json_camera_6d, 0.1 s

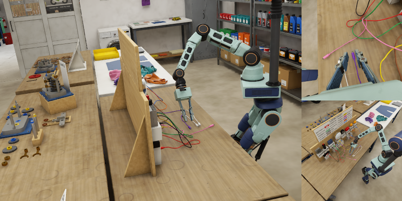R 230 104 1938, 20 95 -25, -97 16 -17, 28. Base. Camera 855, -10 -93 -34
{"arm": {"position": [0.230, 0.104, 1.938], "rotation": [0.118, -0.274, -0.954, -0.973, 0.161, -0.166], "gripper": 0.028}, "base": [0.000, 0.000, 0.000]}

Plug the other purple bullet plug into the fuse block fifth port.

{"arm": {"position": [0.232, 0.126, 1.947], "rotation": [0.139, -0.277, -0.951, -0.967, 0.170, -0.191], "gripper": 0.028}, "base": [0.000, 0.000, 0.000]}
